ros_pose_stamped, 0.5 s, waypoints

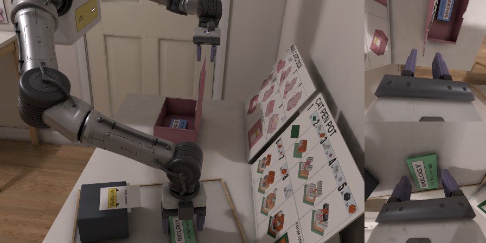R 493 -592 840, -1 0 -100, 97 24 -1, 69. L 498 31 1017, 1 -44 -90, -100 4 -2, 36. Base. Camera 547 -1200 1473, -9 86 -51, 99 12 3
right_pose: {position: {x: 0.4930, y: -0.5923, z: 0.8396}, orientation: {x: -0.618, y: -0.786, z: 0.002, w: 0.003}}
right_gripper: {position: 0.0693}
left_pose: {position: {x: 0.4981, y: 0.0311, z: 1.0172}, orientation: {x: 0.675, y: -0.703, z: 0.164, w: 0.153}}
left_gripper: {position: 0.0363}
base: {forward: 0.0000, left: 0.0000, turn_left: 0.000}

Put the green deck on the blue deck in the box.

right_pose: {position: {x: 0.4937, y: -0.5930, z: 0.8218}, orientation: {x: -0.617, y: -0.787, z: 0.003, w: 0.003}}
right_gripper: {position: 0.0663}
left_pose: {position: {x: 0.4982, y: 0.0306, z: 1.0173}, orientation: {x: 0.675, y: -0.703, z: 0.164, w: 0.153}}
base: {forward: -0.0001, left: 0.0000, turn_left: 0.000}
